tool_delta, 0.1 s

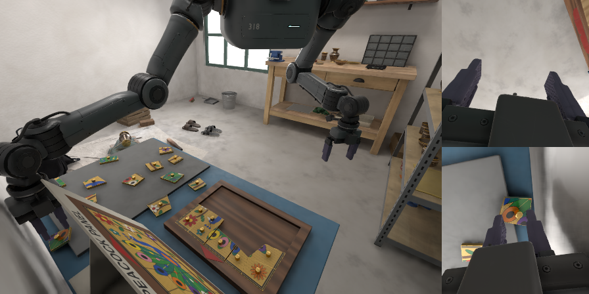R -424 443 360, 1 100 0, -61 0 -79, 32. L 465 444 704, 0 100 0, -99 0 -12, 94. Base. Camera 496, 0 49 87, 100 0 0

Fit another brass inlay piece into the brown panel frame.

R500500516499499500500 L499499500 B500500500
